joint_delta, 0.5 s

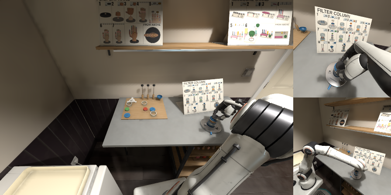R joints 66 20 92 28 69 -75, 452 -460 1024, 16 33 -93, 91 -42 1, 22, tips 20 35 177, 22 95 178, 10 62 94, -14 59 84, -31 58 76. Torso joints 469. Base. Camera 27 139 1553, 81 -14 -57, -17 -99 0

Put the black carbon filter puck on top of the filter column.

R499503504505494495485t500506499i501494499m500501500r500500500l500500500 B500500500
